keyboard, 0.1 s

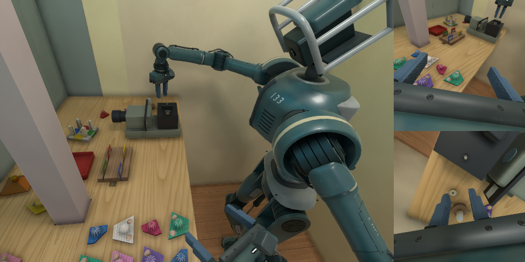R -141 475 928, -1 100 2, -61 1 -80, 34. L 64 423 234, -62 26 74, 78 9 62, 110. Base. Camera 1547, 4 60 80, 100 -7 0

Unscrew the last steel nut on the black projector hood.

R> d5 r4 s12 e9
